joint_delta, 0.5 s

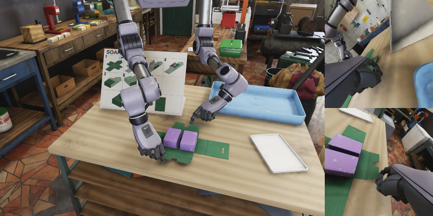R joints 34 -5 49 8 -64 -34, 593 -197 889, -22 -15 -96, 81 53 -26, 0, tips 33 78 95, 26 110 121, 5 57 102, -11 37 59, -27 36 55. L joints 9 -6 80 39 -84 -90, 437 94 864, 7 -14 -99, -5 99 -14, 0, tips 33 -79 95, 26 -110 121, 5 -40 64, -11 -38 59, -27 -36 55. Torso joints 631. Base. Camera 1217 -286 1467, -83 19 -53, 23 97 -1

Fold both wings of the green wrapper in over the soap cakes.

R444486638480420514500t500500500i500500500m500521511r500500500l500500500 L556495470495476514500t501500500i500500500m500500500r500500500l500500500 B500500500
